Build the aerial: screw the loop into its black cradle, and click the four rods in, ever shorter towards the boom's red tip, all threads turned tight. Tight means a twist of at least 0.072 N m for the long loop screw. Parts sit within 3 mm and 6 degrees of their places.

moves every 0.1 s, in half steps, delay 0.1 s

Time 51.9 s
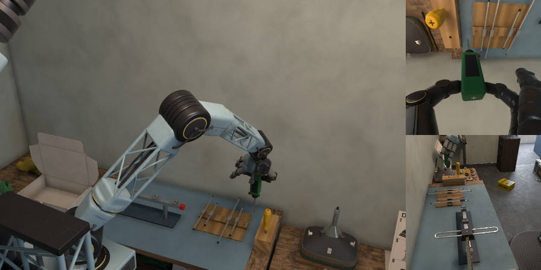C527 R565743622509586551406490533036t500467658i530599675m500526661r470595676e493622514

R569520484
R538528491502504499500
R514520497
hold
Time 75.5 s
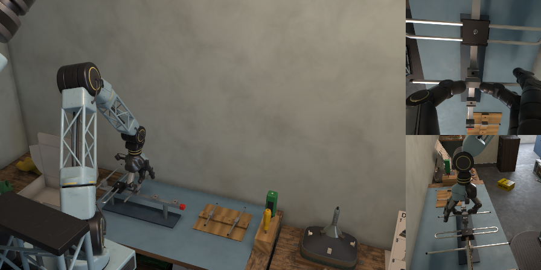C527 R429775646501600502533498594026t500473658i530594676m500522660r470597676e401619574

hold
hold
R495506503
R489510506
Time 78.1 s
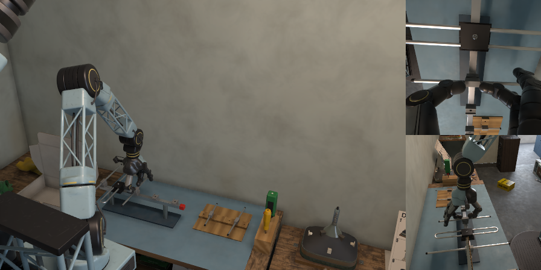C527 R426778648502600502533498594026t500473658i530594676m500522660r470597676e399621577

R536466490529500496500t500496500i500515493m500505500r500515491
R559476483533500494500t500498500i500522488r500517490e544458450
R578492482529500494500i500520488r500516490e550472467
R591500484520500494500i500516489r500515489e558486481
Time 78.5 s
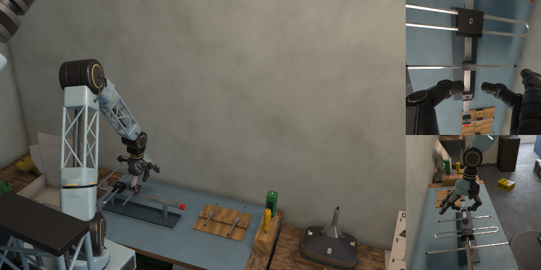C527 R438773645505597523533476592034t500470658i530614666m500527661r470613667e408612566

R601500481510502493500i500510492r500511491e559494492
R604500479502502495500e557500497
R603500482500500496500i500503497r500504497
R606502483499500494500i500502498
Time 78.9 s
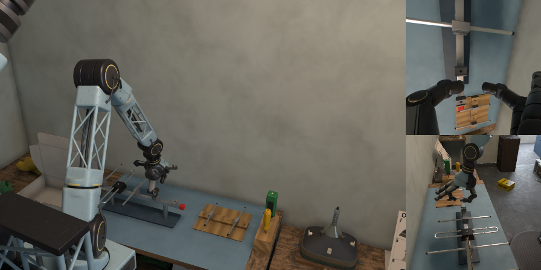C527 R458773642509596527532472590034t500470658i530623658m500527661r470623658e418612565

R605504481499502494500
R603508482500502496500
R603512482500500496500r500502498
R603518482499500494500
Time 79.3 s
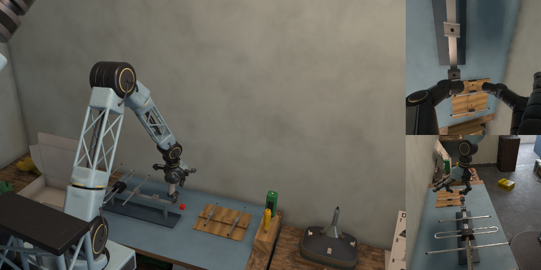C527 R481774638512596527532471590034t500470658i530624657m500527661r470623659e431613565

R600524484499502494500
R600528484500502496500
R601530481500502496500
R599534482499500494500
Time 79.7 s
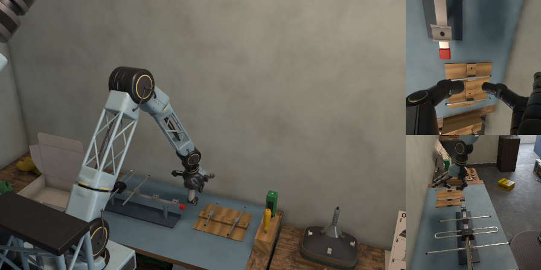C527 R503780634516595526531471590034t500470658i530624657m500527661r470623659e445618567

R595536484e561538513
R598536485498502496500e559540514
R600536484495502498500
R595536484488500506500
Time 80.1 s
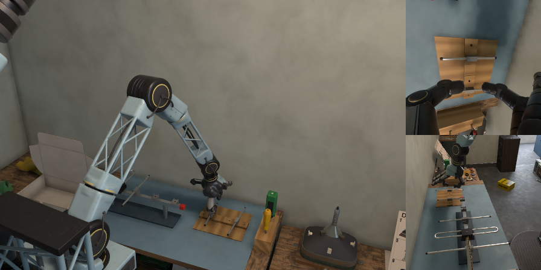C527 R524788631518595523531472591034t500470658i530624657m500527661r470623659e459627569

R593536488481500515500
R583530490474500520500
R563522494474500523500
R537512497482500516500
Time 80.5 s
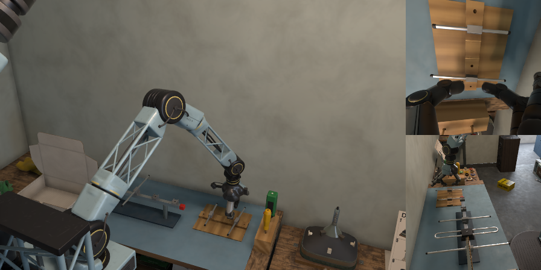C527 R544795628504600505533494594034t500470658i530624657m500527661r470623659e472645579

R514504497492502506500
hold
R498500501500500500500
hold
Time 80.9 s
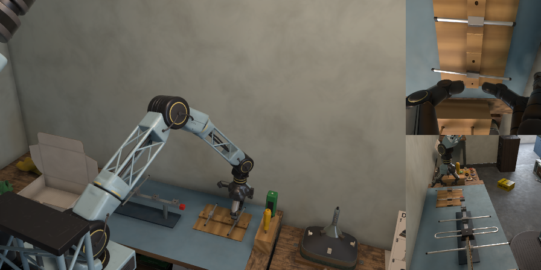C527 R546796627501600502534498594034t500470658i530624657m500527661r470623659e474648581

R502500499
R500508500502504499500
R498522501502508499500
R498534501500510500500
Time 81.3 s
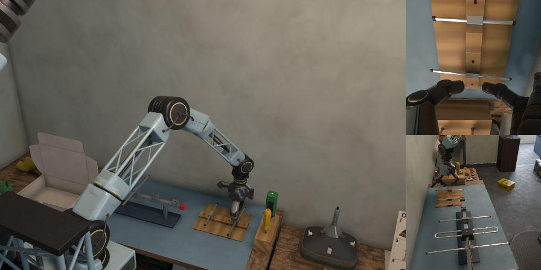C527 R546797628501600502535498593034t500470658i530624657m500527661r470623659e474649581

R498534501500512500500
R500530500500510500500
R500526500
R500520500
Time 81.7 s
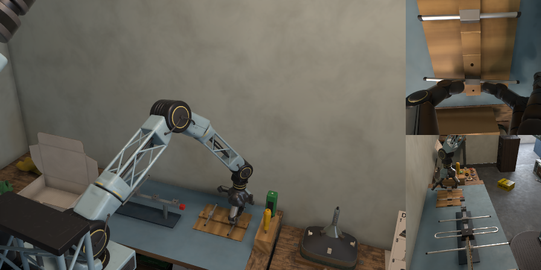C527 R546805628501600502542498591034t500470658i530624657m500527661r470623659e476654583

R500512500
R500506500
hold
hold
Rm500501500
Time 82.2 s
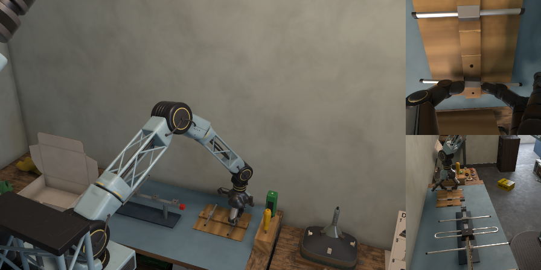C527 R546806628501600502542498591033t500471657i530624657m500527660r470623659e476655584

Rt500500501
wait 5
R497504499499500498500t500501501m500499500r500502498
Rt500505500m500495500
Rt500508500m500491500
Rt500501500m500498500r500502498
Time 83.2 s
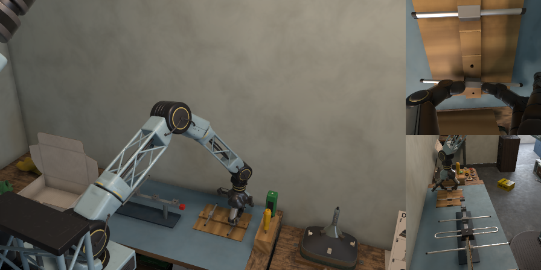C527 R546806628501600501542498591029t500473657i530624657m500525660r470622659e475655584

R500502500t500502499i500495504m500495498r500499500
Rt500505497i500493506m500490495r500496504
R500502500t500506497i500493506m500489495r500493506
R500500500501500502500t500508497i500492506m500488495r500493505
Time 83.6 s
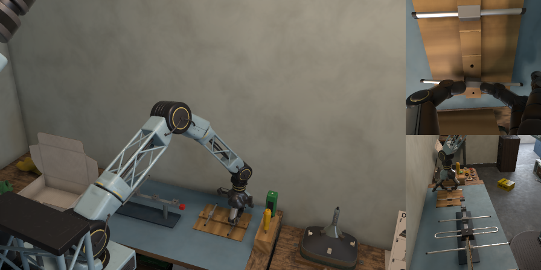C527 R546806628501600501542498591026t500474657i530619662m500523659r470617663e475655584

Ri500492506r500493505
R500496500i500492506r500493505
R500488500i500492505r500493505
R496476500i500492505r500494504
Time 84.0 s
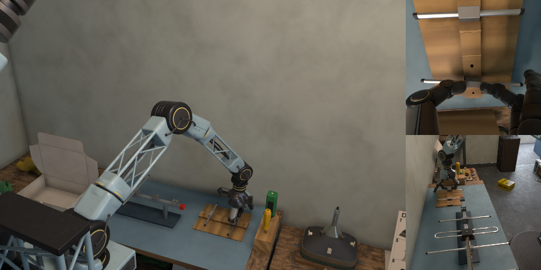C527 R546806628501600502542498591026t500474658i530611668m500523660r470610669e476655584

R477462503t500508496i500492505r500497502
R454452506502498499500i500492505r500501499e455454496
R430450509i500493504r500500499
R416452508500498500500
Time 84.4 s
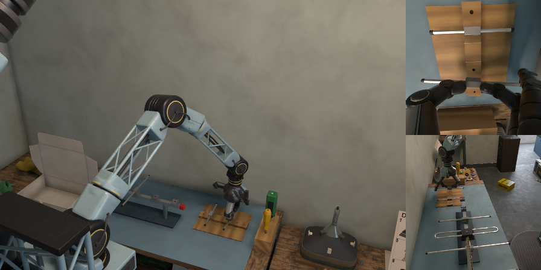C527 R539797629501600503541497591026t500474658i530601674m500523660r470606671e470648583

R410454509498498501500r500496502
R409454511498496501500i500498500r500493504
R409454511
R408454510498498501500i500498501r500495503
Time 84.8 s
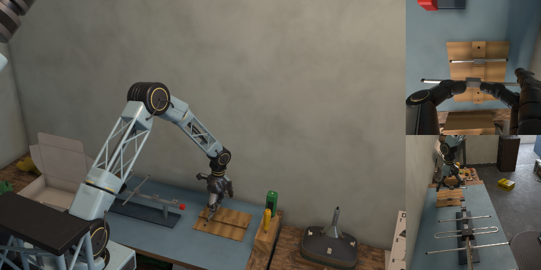C527 R519787631501600503539497592026t500474658i530597675m500523660r470601674e457636580

R408454510498498501500
R407454512498496501500
R407458512e433462483
R406462511499496503500e435466484
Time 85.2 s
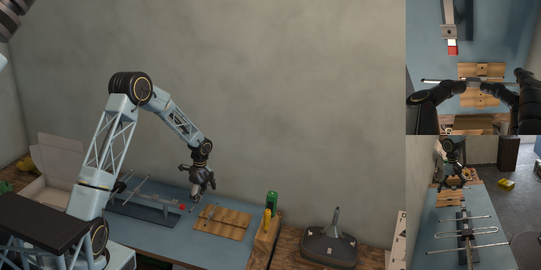C527 R499777633501600502538497593026t500474658i530596676m500523660r470598676e442626576

R402472511
R402480511498498501500
R400490512498498501500
R398498513500496500500
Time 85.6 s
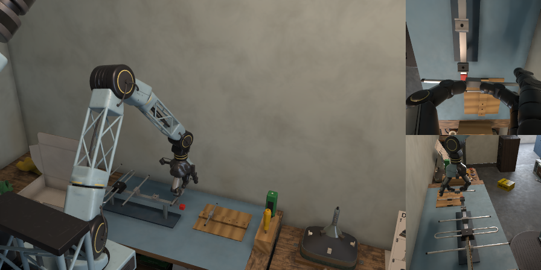C527 R475772635501600502536498593026t500474658i530596676m500523660r470598676e425618572

R403508513500496500500
R410514509
R429516508499498503500
R451512505
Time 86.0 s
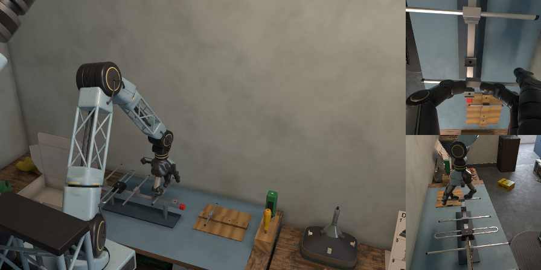C527 R456774638501600502534498594026t500474658i530596676m500523660r470598676e416617572

R474506502
hold
hold
hold
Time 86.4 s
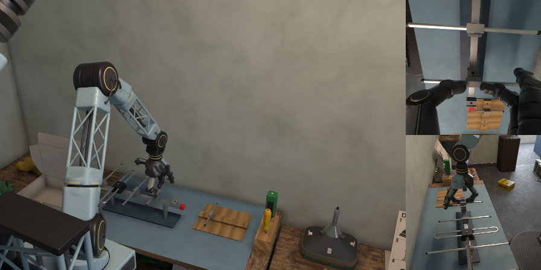C527 R453775638500600502534498594026t500474658i530596676m500523660r470598676e415617572

hold
R492502502500498500500
R487506505
R487510505
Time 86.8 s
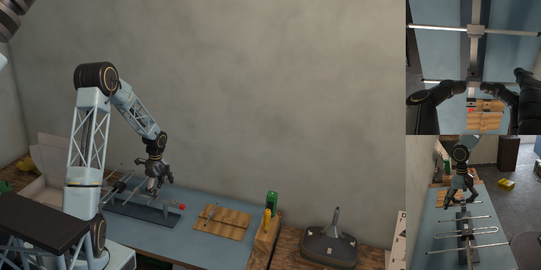C527 R452775638500600502533498594026t500474658i530596676m500523660r470598676e415617572

R490514503497500499500
R496516502
R498516501500500500500
R500518500
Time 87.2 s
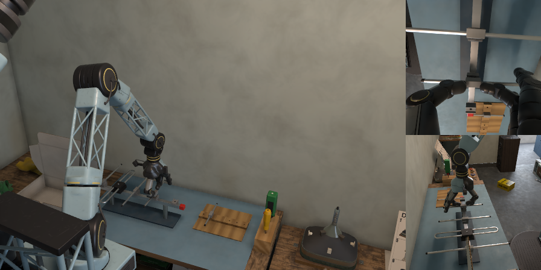C527 R450778639501600501533499594026t500474658i530596676m500523660r470598676e414619575

R500518500
R500516500
R500520500
hold
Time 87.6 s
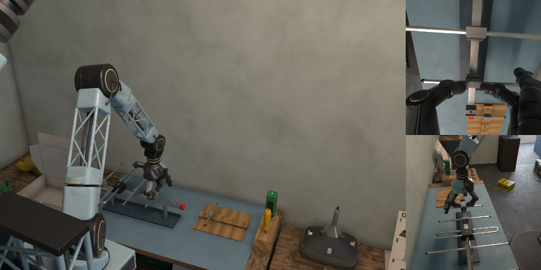C527 R450781639500600501533499594027t500473657i530596676m500523658r470598676e415620576

R498516501
R498510501
R498502501
R498496501
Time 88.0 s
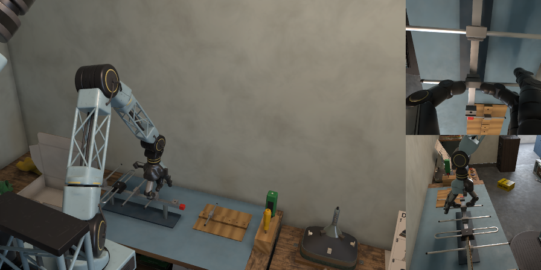C527 R450780639500600501533499594026t500473657i530596676m500523659r470598676e415620576

R498492501
hold
hold
hold
R500500500
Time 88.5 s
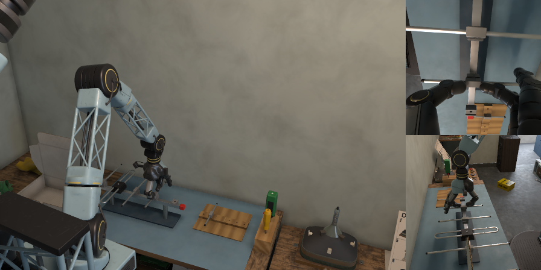C527 R450780639500600501533499594026t500474658i530596676m500523660r470598676e415620576

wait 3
R500498500499500498500t500505498m500493497
R498494501t500501500m500499500
R498486501t500499500m500501500
R504478498504500500500
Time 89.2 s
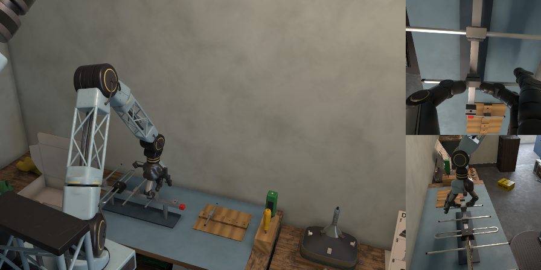C527 R450779639501600501533499594026t500474658i530596676m500523660r470598676e414620576

R521470496516500496500t500497500i500507497m500503500r500506497
R543460496528500492500t500497500i500517491m500504500r500515491
R564452493533500490500i500517490m500504500r500515491
R580456494532500488500i500512492r500513491
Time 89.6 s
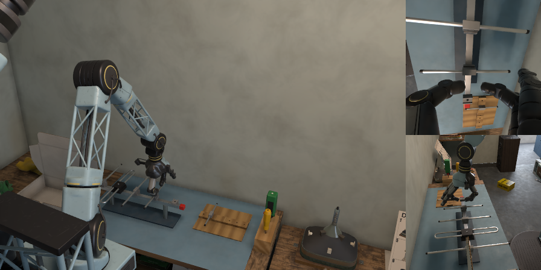C527 R456772639505599515532484593031t500471658i530607671m500526660r470607671e417614568

R592476495521500489500i500512490r500511492
R596500497509502491500i500513489r500509493
R593528501502502495500r500509493
R588548499498500496500i500508493
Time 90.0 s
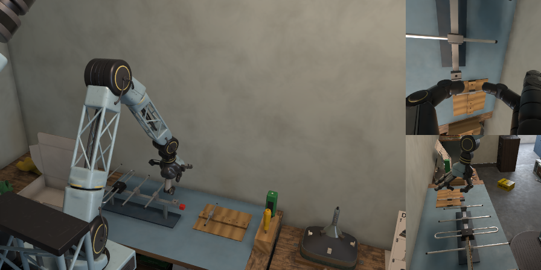C527 R476768639512595528531470590034t500470658i530617663m500528660r470620661e428610560

R587558498498500496500r500503497
R582560498498502496500i500503497r500503497
R580558499496502497500i500503497
R583558499495500498500r500504496
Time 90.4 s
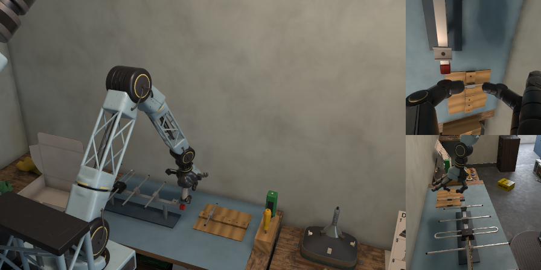C527 R497783638514596525531472591034t500470658i530619662m500528660r470622660e446621570

R581556500488500506500i500503497
R575552501476502515500i500506494e534572561
R561542504471502518500
R541530506473500517500
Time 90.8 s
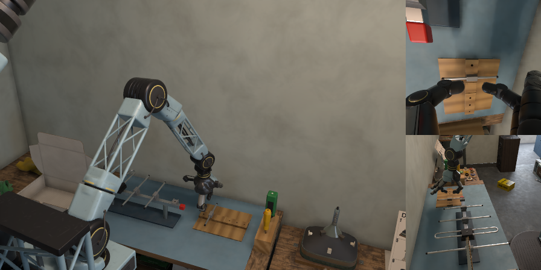C527 R511793638507599512533486593034t500470658i530618663m500528660r470622660e454631578

R525514500483500511500
hold
hold
hold
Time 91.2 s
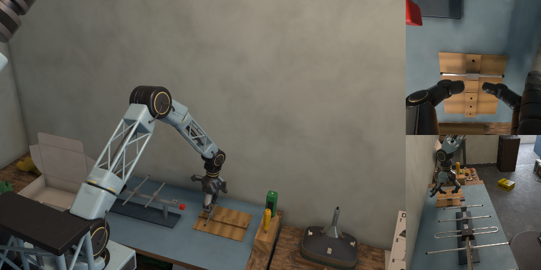C527 R516796638500600502533498594034t500470658i530619662m500528660r470622660e457641585

R500514500
R500528500
R500536500
R500534500
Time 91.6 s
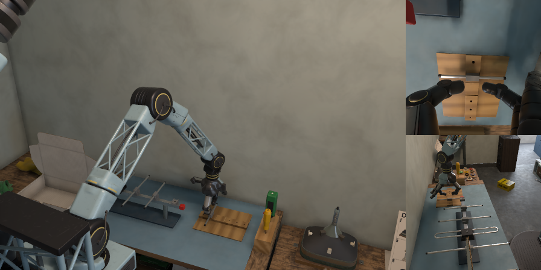C527 R515801638501600502533498594034t500470658i530619662m500528660r470622660e459644586

R500528500
R500524500
R500518500
R498510501
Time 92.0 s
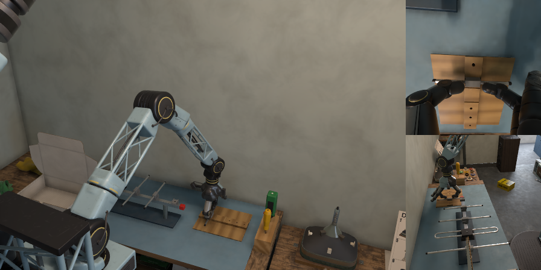C527 R516806638501600502533498594034t500470658i530619662m500528660r470622660e461647588

hold
hold
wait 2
R500502500501500497500t500503500m500497500r500503497
Rt500507500m500493500
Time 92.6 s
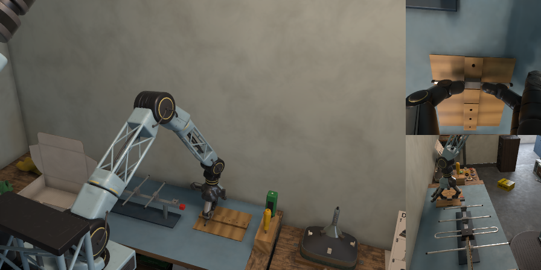C527 R515806639501600502533498594034t500470658i530619662m500528660r470622660e460647588

R500502500499500498500t500510500m500495500
R500502500t500503500m500495500
Rt500499500m500497499
R500500500t500500498i500503497m500493497r500501499
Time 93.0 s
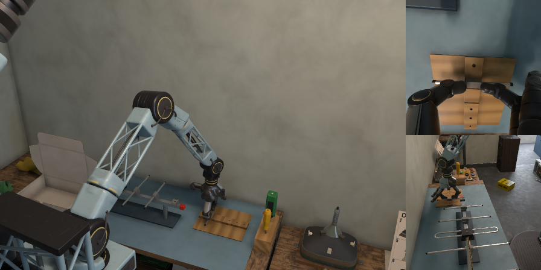C527 R515806638502600501533498594026t500475658i530619662m500524661r470621660e459647589

R500500500501500502500t500501498i500501499r500499501
Rt500504498i500499501m500493497r500497502
R502498499t500505498i500499501m500493497r500497502
R500494500t500506498i500499501m500492497r500497503
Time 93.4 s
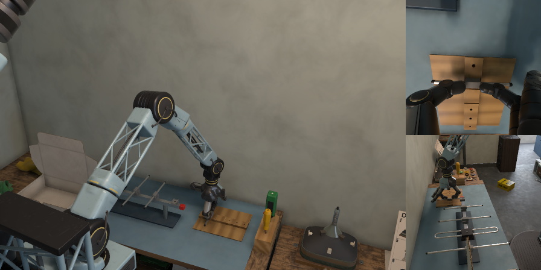C527 R515806638501600502533498594026t500473658i530616664m500522660r470619662e460647588

R500482500i500498501m500491497r500493505
R495468498t500507497i500497502m500490496r500492505
R474448493t500507497i500497502m500489495r500492505
R451436489t500508497i500494504m500488495r500493504
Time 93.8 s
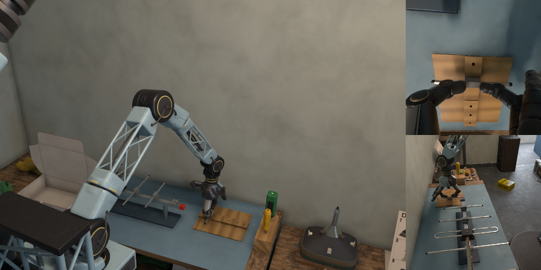C527 R514801638501600502533498594026t500473658i530614666m500522660r470610668e457642586

R434426485t500508496i500493505m500487494r500492505
R424426483t500509496i500493504r500492505
R419428484i500494503m500486494r500492504e430436465
R416434483e431442464
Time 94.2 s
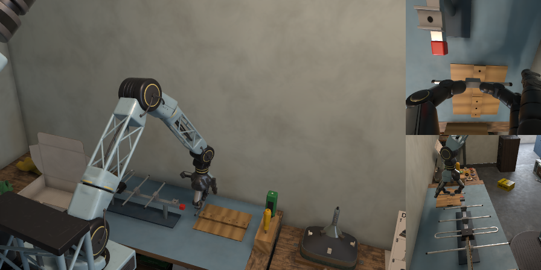C527 R500785635502600503534497594026t500473658i530606671m500522660r470601673e444627578

R413446480i500494503r500496502e436448464
R413460480i500493503m500486493r500497501e440458468
R425478485e454472477
R445492490i500495502e470484486
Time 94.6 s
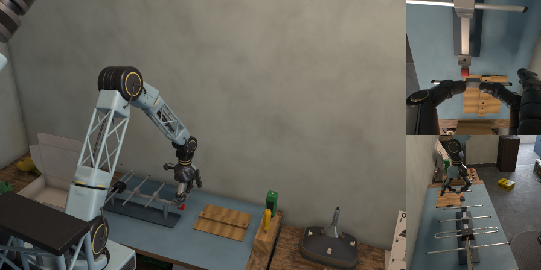C527 R483775631502600503533497594026t500473658i530600674m500522661r470597676e433619572

R472500494e487494496
Re496500500
hold
hold
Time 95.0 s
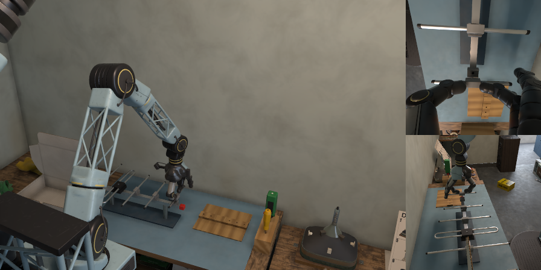C527 R476775630502600502533498594026t500473658i530596676m500522661r470595676e429617570

R493502504501498502500
R487506505
R488512504
R491514505
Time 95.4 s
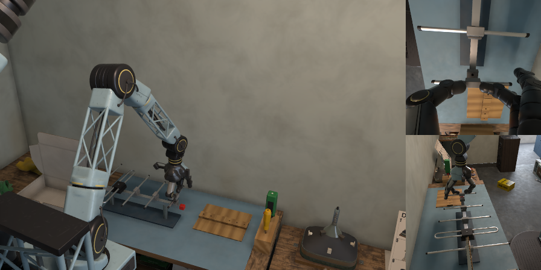C527 R474775630501600502533498594026t500473658i530595676m500522661r470595676e429617570

R495516503
R498516501
R500516500
R500518500
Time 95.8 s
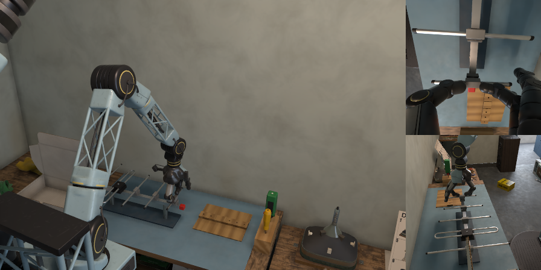C527 R473779631501600502533498594026t500473658i530595676m500522661r470595676e429619572

R500516500
R500520500
hold
hold
